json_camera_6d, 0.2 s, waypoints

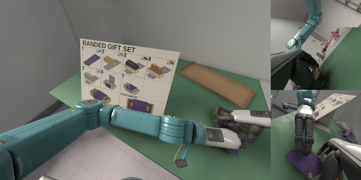R 350 161 387, -9 77 63, -76 -47 46, 40, tips 15 10 114, 15 85 114, 7 45 64. L 306 181 351, 64 43 64, -76 26 59, 41, tips 15 -19 124, 21 -75 126, 4 -75 126. Base. Camera 415, 0 -67 -74
{"right": {"position": [0.350, 0.161, 0.387], "rotation": [-0.650, 0.437, -0.622, -0.755, -0.468, 0.460], "gripper": 0.040, "thumb": [0.015, 0.010, 0.114], "index": [0.015, 0.085, 0.114], "middle": [0.007, 0.045, 0.064]}, "left": {"position": [0.306, 0.181, 0.351], "rotation": [-0.091, 0.865, -0.493, -0.765, 0.257, 0.591], "gripper": 0.041, "thumb": [0.015, -0.019, 0.124], "index": [0.021, -0.075, 0.126], "middle": [0.004, -0.075, 0.126]}, "base": [0.000, 0.000, 0.000]}

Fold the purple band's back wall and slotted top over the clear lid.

{"right": {"position": [0.369, 0.118, 0.372], "rotation": [-0.632, 0.353, -0.690, -0.756, -0.477, 0.448], "gripper": 0.052, "thumb": [0.013, 0.001, 0.124], "index": [0.015, 0.092, 0.125], "middle": [0.007, 0.044, 0.071]}, "left": {"position": [0.306, 0.181, 0.351], "rotation": [-0.098, 0.862, -0.498, -0.766, 0.254, 0.590], "gripper": 0.042, "thumb": [0.015, -0.018, 0.125], "index": [0.021, -0.075, 0.126], "middle": [0.004, -0.076, 0.126]}, "base": [0.000, 0.000, 0.000]}
